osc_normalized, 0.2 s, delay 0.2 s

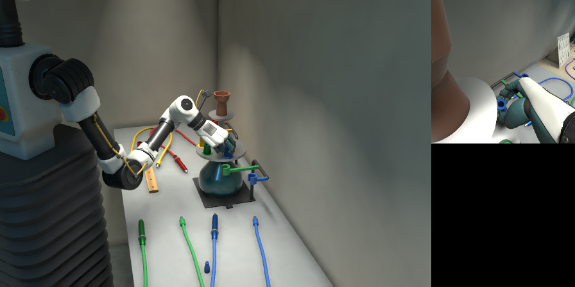R 473 -419 226, 52 -14 -84, -26 -97 0, 18, tips 16 29 124, 25 62 125, 7 63 126, -10 43 56, -22 42 51. Base. Camera -749 -1050 922, 78 44 -44, 49 -87 1

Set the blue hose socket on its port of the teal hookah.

[0.002, -0.009, 0.005, -0.005, 0.002, 0.429, 0.44, 0.001, -0.013, 0.001, 0.000, 0.012, 0.001, -0.001, 0.010, 0.000, 0.000, 0.000, 0.000, 0.000, 0.000, 0.000, 0.000, 0.000, 0.000]
